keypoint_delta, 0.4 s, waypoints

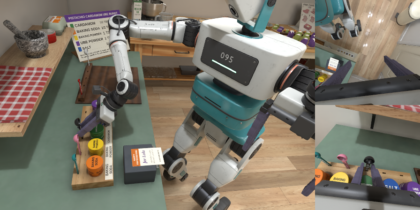R -232 603 567, -66 74 -13, -19 0 98, 27. L 304 353 273, 0 100 0, 64 0 -76, 128. Base. Camera 684, 7 62 78, 99 -11 0

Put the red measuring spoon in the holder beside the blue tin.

R523474505498499505500500497 B500500500
